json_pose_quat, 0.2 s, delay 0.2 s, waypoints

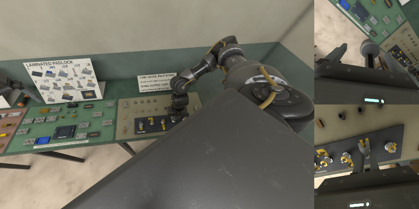R 308 -326 58, 0 0 -100, -49 -87 0, 17. L 549 228 406, 0 0 -100, 0 -100 0, 110. Head -36 58. Camera 106 -40 744, 43 -31 -85, -58 -81 0
{"right": {"position": [0.308, -0.326, 0.058], "rotation": [0.000, -0.967, 0.255, 0.002], "gripper": 0.017}, "left": {"position": [0.549, 0.228, 0.406], "rotation": [0.000, -1.000, 0.000, 0.001], "gripper": 0.110}, "head": [-0.624, 1.007]}

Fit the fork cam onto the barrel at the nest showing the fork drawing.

{"right": {"position": [0.307, -0.326, 0.049], "rotation": [0.001, -0.967, 0.255, 0.001], "gripper": 0.009}, "left": {"position": [0.550, 0.228, 0.406]}, "head": [-0.622, 1.007]}
